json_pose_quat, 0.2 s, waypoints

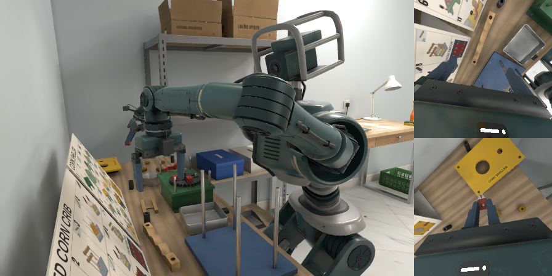R 610 -520 166, 48 -11 -87, -23 -97 0, 17. L 460 129 201, 0 -1 -100, -87 -50 0, 110. Base. Camera 455 783 455, -17 -96 -22, -98 18 -2
{"right": {"position": [0.610, -0.520, 0.166], "rotation": [0.027, 0.961, -0.112, 0.252], "gripper": 0.017}, "left": {"position": [0.460, 0.129, 0.201], "rotation": [0.002, 0.865, -0.502, 0.002], "gripper": 0.110}, "base": [0.000, 0.000, 0.000]}

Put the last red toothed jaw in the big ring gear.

{"right": {"position": [0.609, -0.521, 0.166], "gripper": 0.000}, "base": [0.000, -0.001, -0.020]}
